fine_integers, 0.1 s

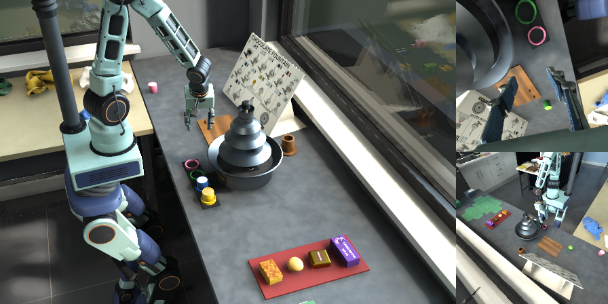R 346 77 945, 6 30 -95, -97 23 1, 62. Base. Camera -76 -1336 1971, 28 74 -62, 94 -35 0
34590,7702,94533,-17874,22637,2926,6174,0,0,0

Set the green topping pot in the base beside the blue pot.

36286,13794,94758,-18112,23451,2001,6174,3,11,5
